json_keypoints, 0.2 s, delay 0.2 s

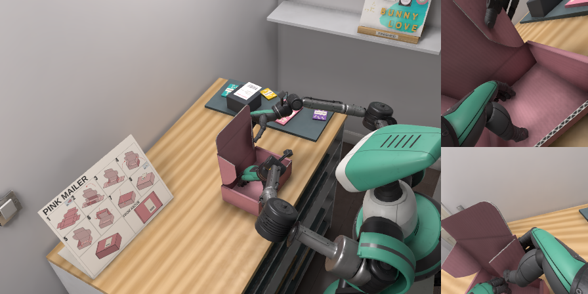R 595 -244 1028, 19 86 -47, 98 -21 1, 29, tips 14 12 124, 21 55 126, 4 56 125, -13 57 122, -27 61 110. L 529 -136 876, 0 -1 -100, -93 37 0, 76, tips 15 -1 124, 21 -93 126, 4 -93 124, -12 -93 121, -28 -95 107. Base. Camera 130 928 2173, 32 -65 -69, -92 -37 -8
{"right": {"points": [572.0, -347.1, 1085.2, 570.9, -238.7, 1028.2, 618.4, -249.0, 1028.4], "thumb": [14.4, 11.9, 124.2], "index": [20.8, 54.6, 125.6], "middle": [3.9, 56.4, 125.4], "ring": [-12.7, 57.0, 121.7], "little": [-27.3, 61.0, 109.5]}, "left": {"points": [529.6, -134.6, 996.4, 484.7, -117.9, 876.3, 574.2, -153.5, 876.5], "thumb": [14.8, -1.5, 124.4], "index": [20.6, -92.9, 125.5], "middle": [3.6, -92.6, 124.2], "ring": [-12.2, -93.5, 121.4], "little": [-27.7, -94.5, 107.3]}, "base": [0.0, 0.0, 0.000]}

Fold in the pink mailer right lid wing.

{"right": {"points": [574.1, -344.9, 1081.2, 580.9, -238.2, 1024.3, 612.6, -245.1, 1024.4], "thumb": [15.4, 26.0, 123.2], "index": [20.8, 50.3, 124.5], "middle": [3.9, 53.8, 124.4], "ring": [-12.7, 49.4, 121.7], "little": [-27.3, 51.2, 109.5]}, "left": {"points": [529.2, -134.7, 977.2, 482.2, -116.3, 858.2, 571.2, -152.3, 856.2], "thumb": [14.8, -2.3, 125.0], "index": [20.6, -92.0, 126.0], "middle": [4.3, -92.5, 125.1], "ring": [-12.1, -93.3, 121.4], "little": [-27.7, -94.8, 107.4]}}
